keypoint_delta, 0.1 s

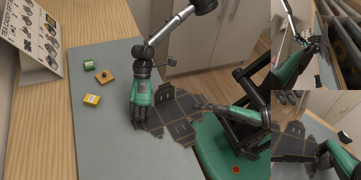R 25 708 479, 0 100 -1, -5 -1 -100, 4, tips 18 46 117, 20 61 122, 4 69 123, -12 79 121, -28 80 110. L 236 639 348, -68 62 -39, 57 12 -81, 27, tips 61 -100 77, 27 -139 102, 5 -146 109, -17 -140 103, -39 -119 89. Base. Camera 742, -1 77 63, 100 2 0

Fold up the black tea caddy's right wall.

R500500500t500500500i500500500m500500500r500500500l500500500 L500500500485497522516503478t484516517i502526518m501605482r506594498l510562511 B500500500
